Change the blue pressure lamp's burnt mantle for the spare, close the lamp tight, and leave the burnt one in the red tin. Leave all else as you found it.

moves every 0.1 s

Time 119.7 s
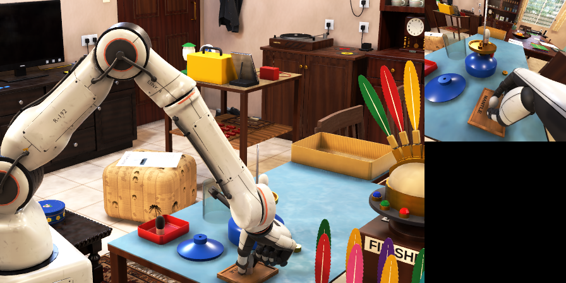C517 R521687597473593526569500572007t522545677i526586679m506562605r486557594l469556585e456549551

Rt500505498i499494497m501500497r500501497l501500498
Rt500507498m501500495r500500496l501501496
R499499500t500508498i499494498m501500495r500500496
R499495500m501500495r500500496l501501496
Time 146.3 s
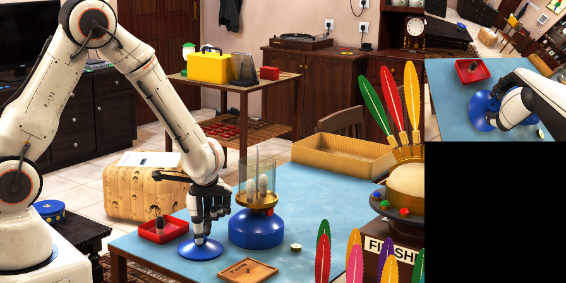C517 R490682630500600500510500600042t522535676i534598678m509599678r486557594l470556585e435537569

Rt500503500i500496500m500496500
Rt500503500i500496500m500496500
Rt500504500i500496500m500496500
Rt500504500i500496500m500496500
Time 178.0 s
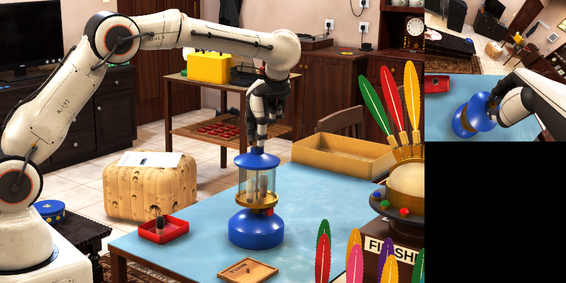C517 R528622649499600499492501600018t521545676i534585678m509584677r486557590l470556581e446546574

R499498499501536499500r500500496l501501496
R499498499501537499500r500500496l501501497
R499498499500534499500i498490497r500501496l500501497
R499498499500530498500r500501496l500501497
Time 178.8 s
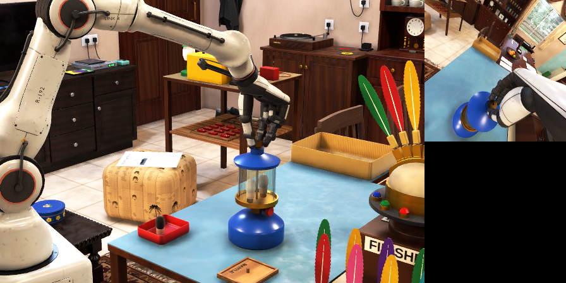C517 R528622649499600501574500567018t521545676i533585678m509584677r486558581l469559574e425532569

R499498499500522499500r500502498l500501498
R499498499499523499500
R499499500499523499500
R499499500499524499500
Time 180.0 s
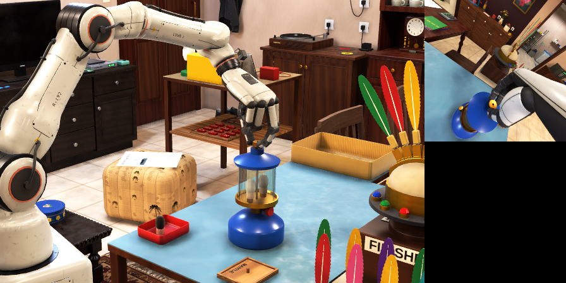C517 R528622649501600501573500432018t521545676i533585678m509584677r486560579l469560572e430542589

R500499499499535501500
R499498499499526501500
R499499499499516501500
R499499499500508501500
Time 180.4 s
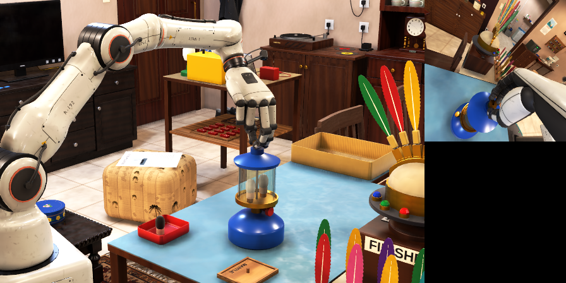C517 R528623649500600500546500411018t521545676i533585678m509584678r486560579l469560572e438554599

hold
R499499499500500500500t502521494i498488496r499501500
hold
hold
Rt502517495i499490496m500492496
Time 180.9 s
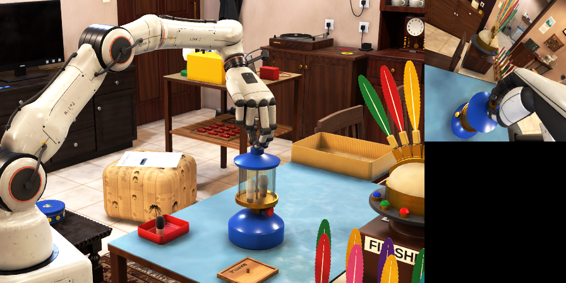C517 R528623649501600500545500411018t521546676i533585678m509584678r485561579l469560572e439555600

R499498498500498501500t501506499i499496499m500497499
R499498499500494501500t500499500i500501500m500501500
R500499499500489500500
R500499498500479500500t499499500i500501500m500502500
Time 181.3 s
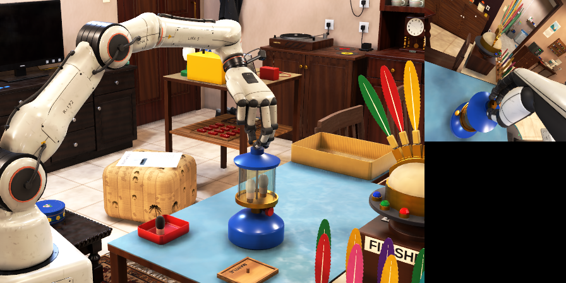C517 R528622649500600500553500415021t522544677i534587679m509585678r485561579l469560572e437552598

R500498498500470500500t500498500i500502500m500502500
R499498498501464500500t500495500i499506500m500506500r500499501l500499501
R499498499501460500500i500505500m500506500r501496504l501498505
R500498499502457499500t500499500r500497509l500498504
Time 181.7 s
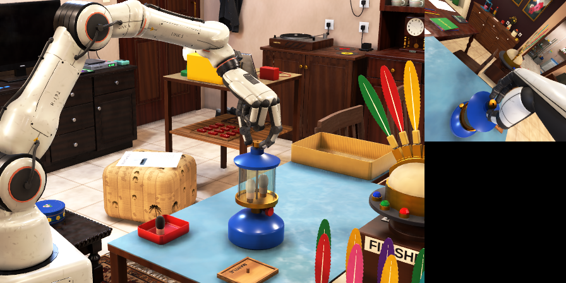C517 R528623649499600498589500454031t521539677i533592678m509591678r486559581l469558574e428540586

R500498498502455499500r500499508l501498507
R499498498502457499500r500500504l500500505
R500498498502463500500r500500503l500501504
R500498498502469500500r500500503l501500502
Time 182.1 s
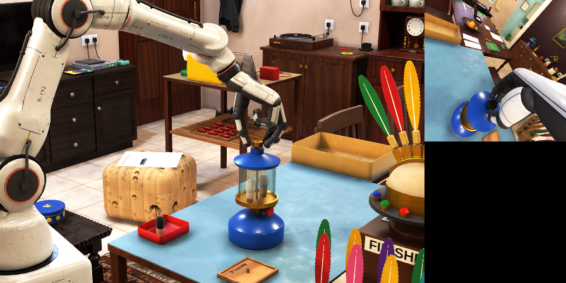C517 R528623649499600499600501510031t521540677i534593679m509592678r486557589l469557581e422532574

R500498498502473500500r500500503l501500502
R500498498502475499500r500500503l501499501
R501499498501477500500l500499501
R501498498501478500500l500499501
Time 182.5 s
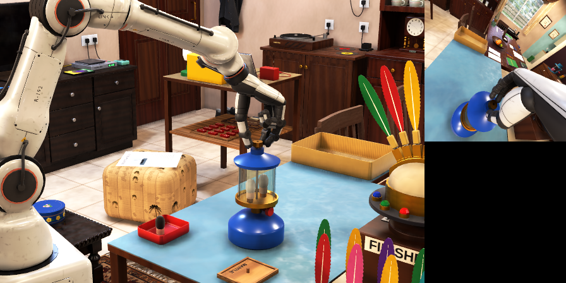C517 R528623649500600498585501553031t521540677i534593679m509592678r486557593l469557583e422532570

R500498499502477500500
R500498498502477500500l501499501
R500499499501477501500
R500500499501476501500
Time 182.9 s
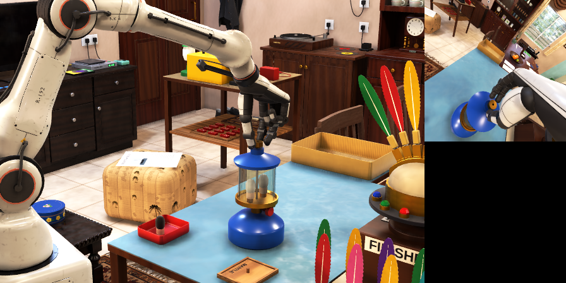C517 R528622649501600499561501579031t521540677i534593679m509592678r486557594l470555584e426533569

R500500499501473501500
R500499499501470501500
R500499499501467501500
R500499499501465501500
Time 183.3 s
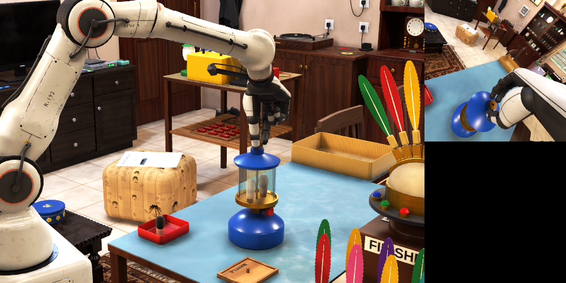C517 R528622649501600499520501598031t521540677i534593679m509592678r486557594l470555584e436538571

R500499499501463502500
R500500499500463502500
R499500499500472502500
R499500499500482502500
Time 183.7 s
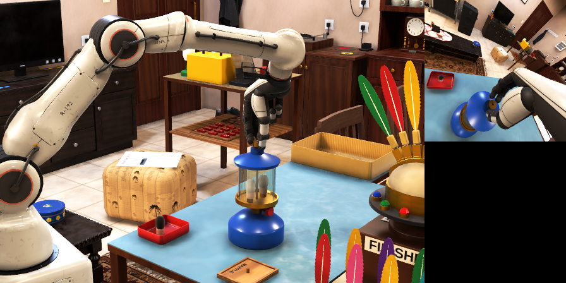C517 R528622649501600500470500595031t521540677i534593679m509592678r486557594l470555584e450549576

R499499499500492501500
R499500499500498501500
hold
hold
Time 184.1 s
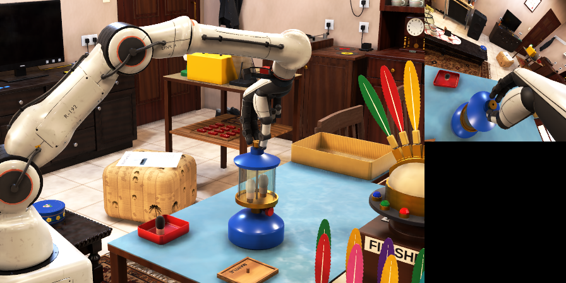C517 R528622649500600500463500593031t521540677i534593679m509592678r486557594l470555584e452552577

Rt500503500i500496500m500498500
R499499499500501500500t500505500i500493500m500495500
Rt500505500i500493499
R499498500500501500500t499500500i500493499m500495500
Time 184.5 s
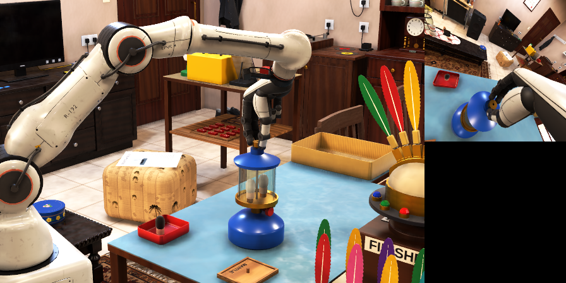C517 R528622649500600500464500593023t521543677i534587678m509588678r486557594l470555584e452552577

R499499500t500499500i500497500m500495500
R499499500500502500500i499500500m500495500
R499499499500506500500t500503500i500499500m500499500
R500499499500512500500t501511497i499495498m500497498r500500498l500500499
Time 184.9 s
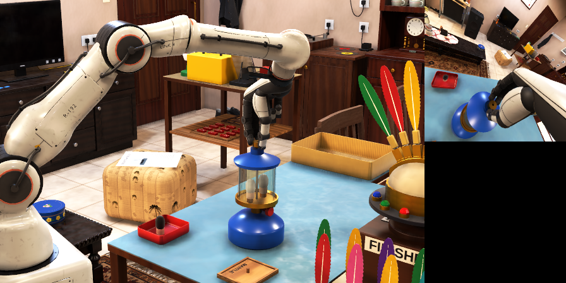C517 R528622650500600500468500595022t521542677i534585678m509585679r486557594l470555584e451550576

R500499498500523500500t502519495i499491497m500494496r500500496l501500496
R499499498500532499500t503524492i498488496m499490495r500500496
R499498499501536498500r500500496l501501496
R499498499501537498500r500500496l501501496
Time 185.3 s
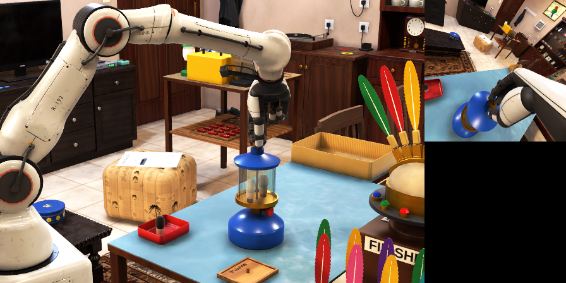C517 R528623649499600500511500599016t519546676i534583678m508583677r486557589l470556580e439540572

R499498499500535499500r500501496
R499498500500530498500t505521494r500501496l500501497
R499498500499527498500r500501496l500501497
R499498499499525499500
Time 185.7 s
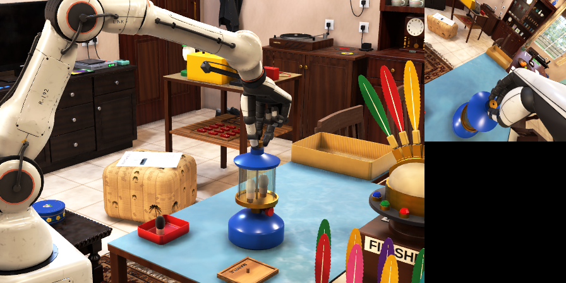C517 R528623649499600500556501583016t520546676i534583678m508583677r486557584l470557575e428534569

R499498499499524499500r499501497l500501497
R499498499499523498500
R499498500499523498500i497488496r499502498l500501498
R499498500499523499500
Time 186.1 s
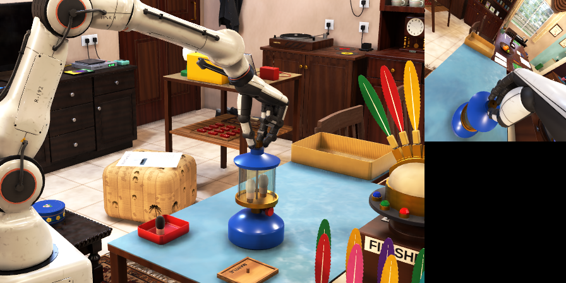C517 R528623649499600500582500557016t520546676i534583678m508583677r486559581l469559573e422532569

R499498500499523499500
R499498499499524499500t506521494r500502499
R499498499499526499500
R499498500499528499500
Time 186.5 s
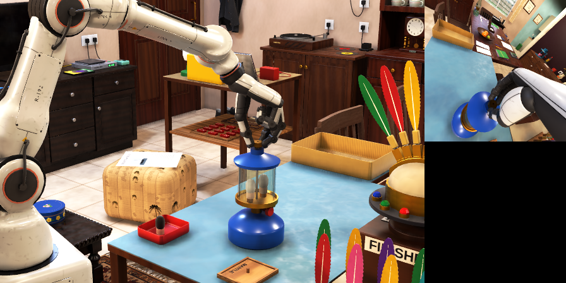C517 R528623649500600501597500523016t520546676i534584678m508583677r486561580l469559572e421532572

R499498500499533500500
R500498499498540500500
R500498499498544500500
R499498500498543499500
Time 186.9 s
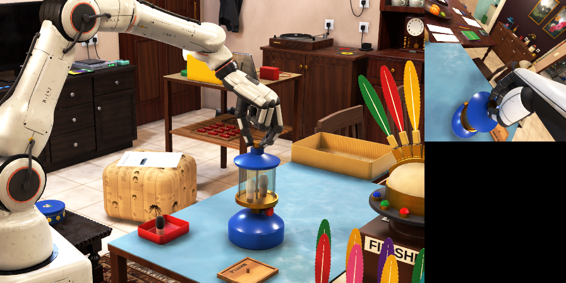C517 R528623649500600501594501466016t520546676i534584678m508583677r486561580l469559572e425537582

R499498500498542500500
R499498499499539501500
R500498499499535501500
R500498499499526501500
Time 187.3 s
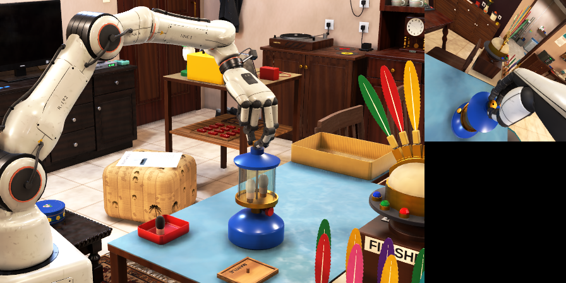C517 R528623649501600501564500423016t521546676i534584678m508583677r486561580l469559572e435549596

R499498499499516501500
R499498499499508500500t505521493i497486495m501492497
hold
hold
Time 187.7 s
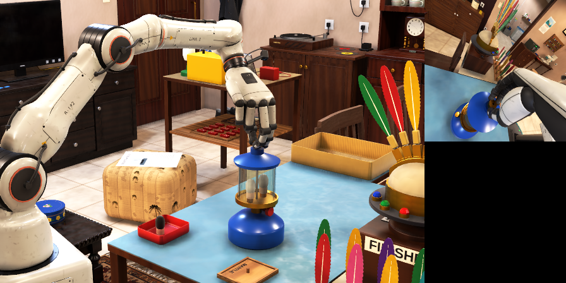C517 R528623649501600500545499411016t521546676i534584678m509583677r486561580l469559572e439555600

R500498498500500501500t503513496i498492497m500495498
R500498498500499501500t500502500i499499500m499499500
R500498498500495500500t500499500i500501500m499501500
R499498498500489500500t500499500i500501500m500502500
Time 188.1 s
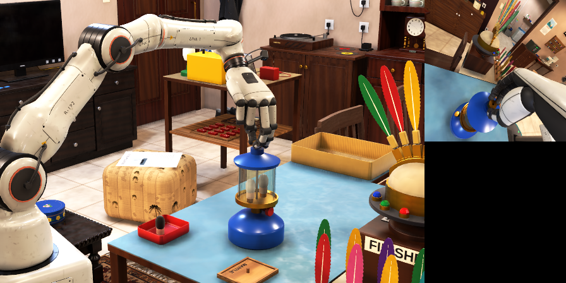C517 R528622649500600499548500412019t521544677i534585679m508584678r486561580l469559572e438554599

R499499498500479500500t500499500i500502500m500502500
R500499499501469500500t500499500i500502500m500503500
R499498499501463500500t500496500i500507500m500507500r500498503l501498503
R499498498501459500500t500495499r500496505l500498504
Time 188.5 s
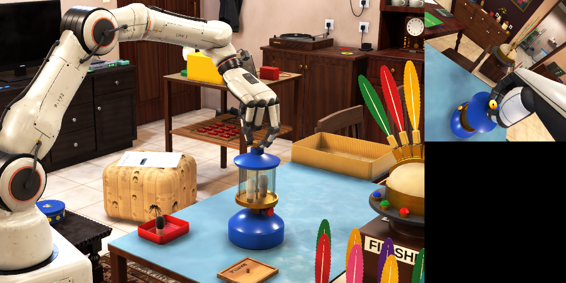C517 R528622649499600499580500441026t521542677i534589678m508589678r486560580l469558573e430543590

R499499498501457500500t500498499m501504500r500498508l501498508
R500499498501456500500t500501500i499501500r500499506
R500498499502458500500
R499498499502463499500r500500503l500500502
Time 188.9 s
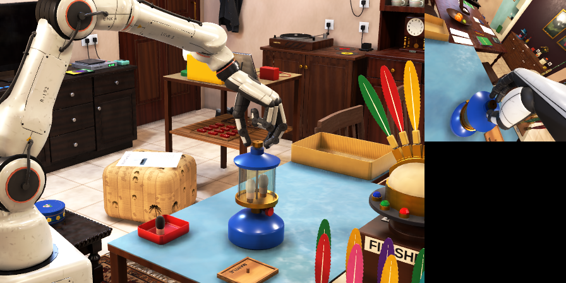C517 R528623649499600498600501495032t521540676i534593679m509593678r486558588l470556580e422533576

R499498498502469499500r500500503l500500503
R500499498502472500500r500500503
R501499498502475500500r500500503l501500502
R500499498502477500500
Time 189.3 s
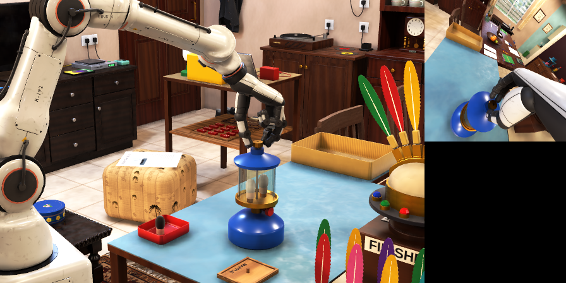C517 R528623649500600499589501545031t521540677i533593679m509593678r486557592l470556584e421532570

R499498498501477500500
R500498498501478500500
R500499499502478501500
R500500499502477501500
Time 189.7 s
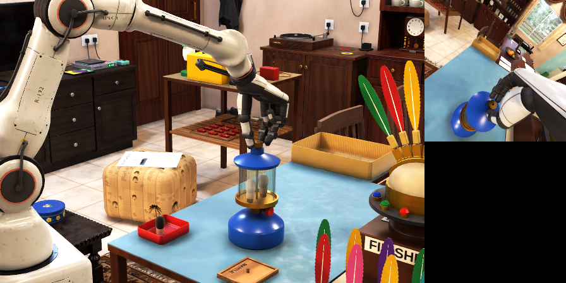C517 R528622649501600499568500573031t521540677i533593679m509593678r486558593l470556584e424532569

R500500499501476501500
R500499499501474501500
R499499499501470501500
R499499499501467501500
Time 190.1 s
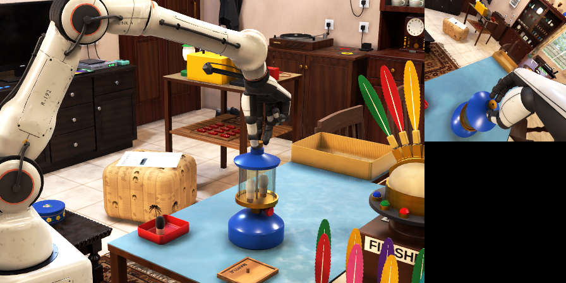C517 R528622649501600499534500594031t521540677i533593679m509593678r486558593l470556584e432536570

R500500500501464501500
R500500500501463502500
R499500499500464502500
R499500499500472502500
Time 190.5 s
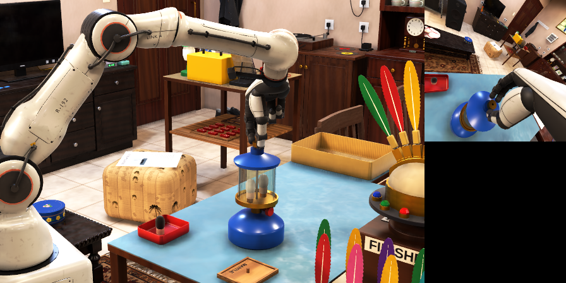C517 R528622649502600500479500598031t521540677i533593679m509593678r486558593l470556584e447546574

R499500500500482502500
R499499499500491502500
hold
R499500499
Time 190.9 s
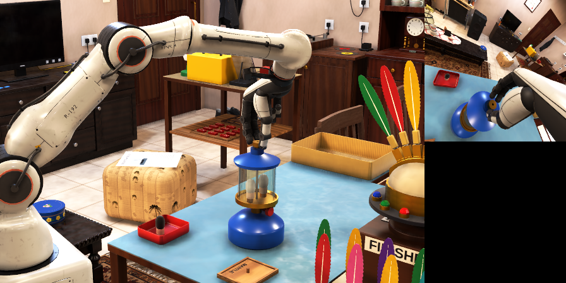C517 R528622649501600500463500593031t521540677i533593679m509593678r486558593l470556584e452552577

hold
hold
hold
Rt500505500i500493499m500495500
R499499499500501500500
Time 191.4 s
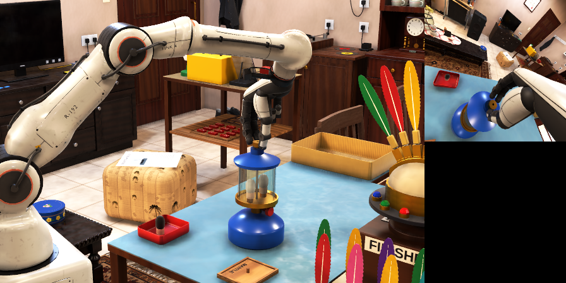C517 R528622649500600500463500593028t521542677i534591678m509591678r486558593l470556584e452552577

Rt500505500i500494500m500495500
Rt501500500i500496500m500495500
R499499500500501500500i500501500m500495500
R499499500500502500500t500502500i500499500m499500500
